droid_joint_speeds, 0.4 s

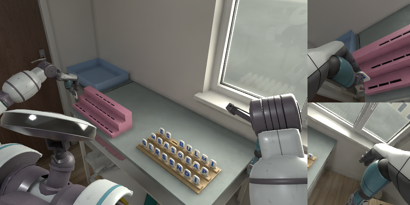R joints 110 107 -20 119 95 -108 43, 379 -579 1247, 1 0 -100, 87 -50 1, 119, tips 21 -14 152, 30 130 154, 6 130 155. L joints 109 72 -58 86 81 -63 3, 834 562 961, 10 -2 -99, -98 15 -10, 0, tips 21 -49 153, 25 -69 155, 9 -56 78. Torso joints 280. Camera -183 -473 1738, 77 34 -53, 41 -91 1

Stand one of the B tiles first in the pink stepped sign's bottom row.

[0.00, 0.00, 0.01, 0.00, 0.00, 0.00, 0.00, 0.00, 0.000, 0.000, 0.000, 0.000, 0.000, 0.000, 0.000, 0.000, 0.000, -0.10, 0.04, -0.10, 0.03, 0.00, 0.19, 0.01, 1.00, 0.000, 0.000, 0.000, 0.000, 0.000, 0.000, 0.000, 0.000, 0.000, -0.002]
